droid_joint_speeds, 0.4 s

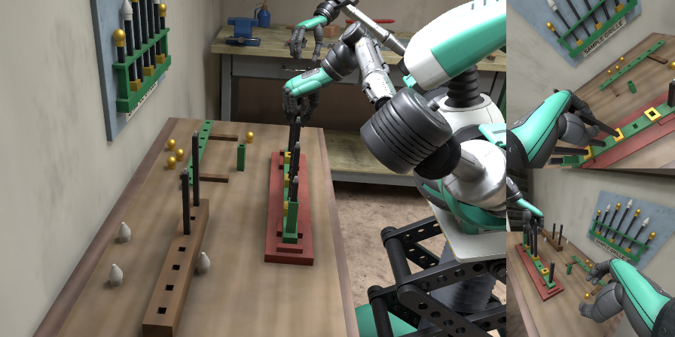R joints 102 100 -54 99 135 -81 -16, 426 -394 279, 2 42 -91, 84 49 24, 43, tips 15 18 124, 24 75 126, 6 76 125, -10 41 66, -21 39 60. L joints 137 31 -84 118 85 -93 87, 453 -1 232, 4 -4 -100, -100 1 -4, 2, tips 16 -34 124, 16 -59 126, 7 -45 63, -10 -43 55, -22 -42 51. Torso joints 131. Base. Camera 497 935 615, 5 -88 -48, -100 -8 5

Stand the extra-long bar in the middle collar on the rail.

[0.00, 0.00, 0.00, 0.00, 0.00, 0.00, 0.00, 0.55, 0.000, 0.000, 0.000, 0.000, 0.000, 0.000, 0.000, 0.000, 0.000, 0.000, 0.000, 0.000, 0.000, 0.000, 0.000, 0.00, 0.00, 0.00, -0.01, 0.00, 0.00, -0.01, 0.90, 0.000, 0.014, 0.001, -0.001, -0.017, 0.001, 0.000, 0.000, 0.005, 0.000, 0.003, 0.006, 0.000, 0.000, 0.000, 0.000, 0.000, 0.000, 0.000]
